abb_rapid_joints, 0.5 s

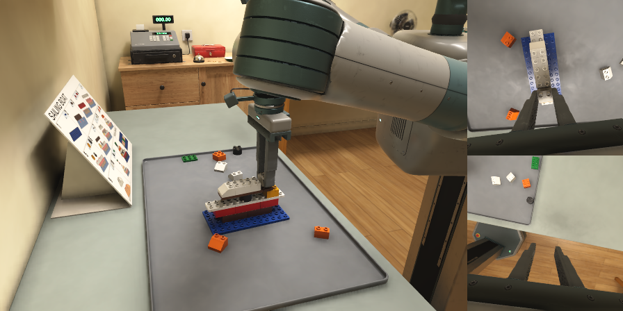R joints 135 70 -104 120 -62 107 32, 421 -399 1092, 0 0 -100, 35 -94 0, 43. L joints 109 29 -105 129 100 -75 118, 438 88 904, 0 0 -100, 37 -93 0, 31. Torso joints 607. Camera 487 804 1295, 3 -91 -42, -100 -4 0
T_ROB_R: MoveAbsJ [134.9,70.2,-103.8,120.3,-62.4,106.6,31.8], vmax, fine, tool0;
T_ROB_R: g_MoveTo 42.7;
T_ROB_L: MoveAbsJ [109.5,28.9,-105.0,129.3,99.8,-75.1,118.4], vmax, fine, tool0;
T_ROB_L: g_MoveTo 30.7;
Set_torso [606.9];

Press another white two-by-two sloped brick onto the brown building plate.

T_ROB_L: MoveAbsJ [109.5,29.1,-105.0,129.2,99.8,-75.2,118.0], vmax, fine, tool0;
T_ROB_L: g_MoveTo 0.0;
